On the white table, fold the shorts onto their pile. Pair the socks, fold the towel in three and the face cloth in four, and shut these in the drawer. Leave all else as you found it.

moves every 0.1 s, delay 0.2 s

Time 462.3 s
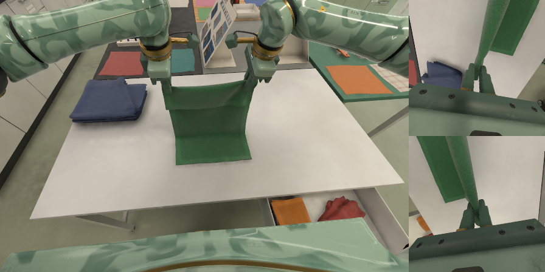C556 R533588362488598518492481598011e600538311 L473586357499598518508518402011e415536306 E495556

R499520520506500500500 L498521519505500500500
R498521520505500500500 L498521519505500500500
R498521519505500501500 L499521520505500500500
R498521519505500501500 L499521520505501500500
R499521519505500500500 L499521519505501501500
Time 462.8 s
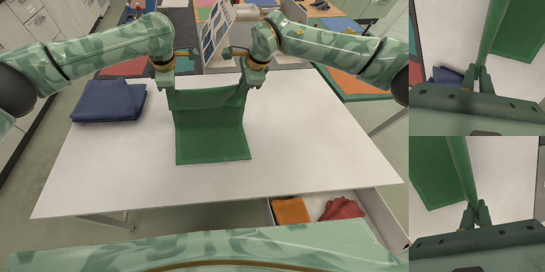C556 R533600373488596525492474596011e595545313 L473598368498596526508527404011e419545306 E495556

R499521520505500500500 L498521519505500501500
R498521520506500500500 L499521520506500500500
R498520518505500501500 L499520519505500500500
R499512511 L499512511503500500500
L500503503
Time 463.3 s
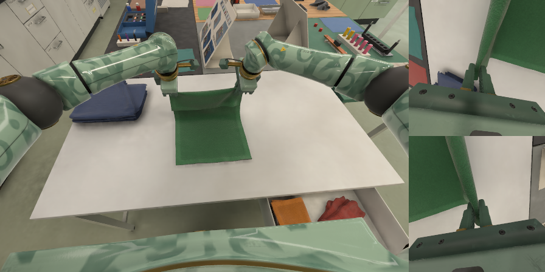C556 R532612384487593534492465593011e589553314 L472611379497594535507535407011e425553307 E495556

R500499499501500500500 L500498500501500500500
L500498499
hold
hold
hold
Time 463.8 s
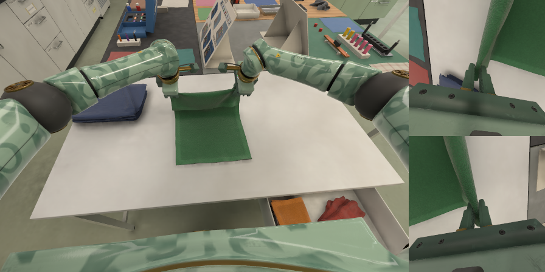C556 R531616387486592536493462592011e588555314 L471614382497593537507538408011e427555307 E495556

R500498500
hold
L500499500
hold
hold
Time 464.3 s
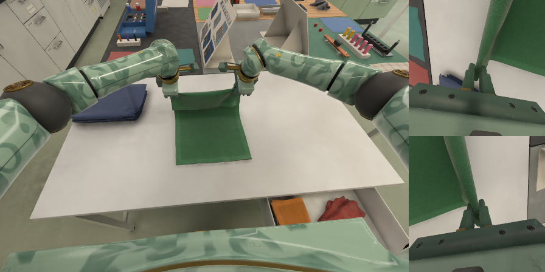C556 R531615387486592536493463592011e588555314 L471614382497593537507537408011e427555307 E495556

hold
hold
R499507506502500500500 L499507506502500500500
R499514513504500500500 L499514513504500500500
R499517515505500500500 L499518515505500500500
R499516514505500500500 L499517513505500501500
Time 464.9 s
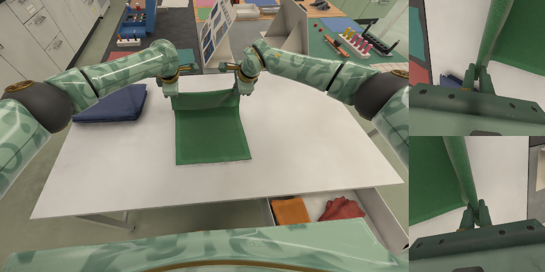C556 R531617388486592537493462592011e587556315 L471615383497592538507538408011e427556307 E495556

R499516511505500501500 L499516511505500501500
R499515509505500501500 L499516509505500500500
R499517507505500500500 L499517508504500500500
R499518506504500500500 L499517507504500500500
R500518505503500500500 L500518505504500500500
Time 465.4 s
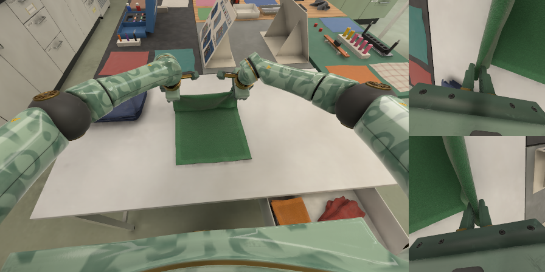C556 R531627396486588546493453588010e580563314 L470625391496588547507547412011e435562306 E495556

R500516505503500500500 L500517505503500500500
R500513504503500500500 L500513503503500501500
R500509502503500500510 L500508502503500501510
R499504500502500500507 L500504501502500500506
hold
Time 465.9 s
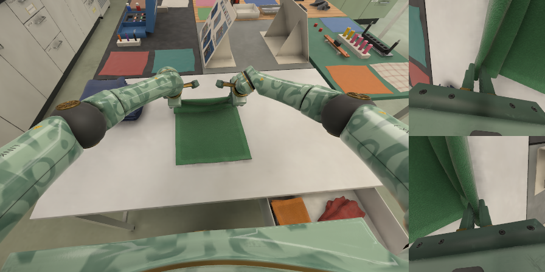C556 R530636399486585550493448585010e576568313 L470634394495585552507552415011e440566304 E495556

hold
hold
hold
hold
hold
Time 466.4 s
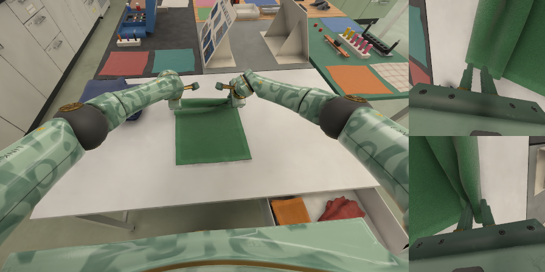C556 R530637399486585551493447585018e576568313 L470635394496585553507553415017e440566304 E495556

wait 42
R500499500500500500517 L500499499500500500517
hold
hold
hold
hold
R501498498498500500500 L500498498498500500500
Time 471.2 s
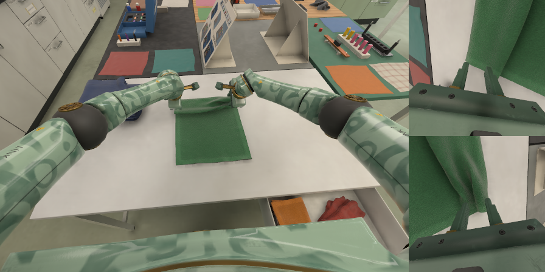C556 R530637399486585551493447585035e576568313 L470635394496585553507553415034e440566304 E495556

R501495496496500500505 L500496496495500500505
R501491494495500500500 L500491494494500499500
R500488492494500500500 L501487492494500499500
R500484489494500499500 L500483490495500500500
R501480488494500499505 L501480489495500500505
